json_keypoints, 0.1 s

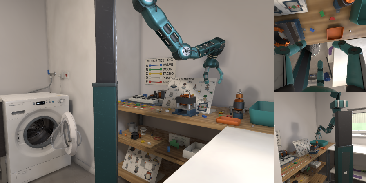R 542 165 248, 0 -10 -100, 13 -99 9, 82, tips 0 -53 153, 41 24 153, -41 24 152. Base. Camera -28 -919 296, 8 99 -10, 100 -8 0
{"arm": {"points": [542.3, 176.8, 367.5, 535.2, 215.5, 243.2, 549.0, 115.1, 252.8], "thumb": [0.0, -52.9, 152.6], "index": [41.2, 23.8, 152.6], "middle": [-40.8, 23.6, 152.5]}, "base": [0.0, 0.0, 0.000]}

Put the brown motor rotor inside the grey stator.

{"arm": {"points": [542.4, 176.7, 367.5, 536.1, 208.9, 243.9, 548.1, 121.7, 252.2], "thumb": [0.0, -43.9, 152.6], "index": [37.2, 20.8, 152.6], "middle": [-36.8, 20.6, 152.5]}, "base": [7.7, 0.0, 0.008]}
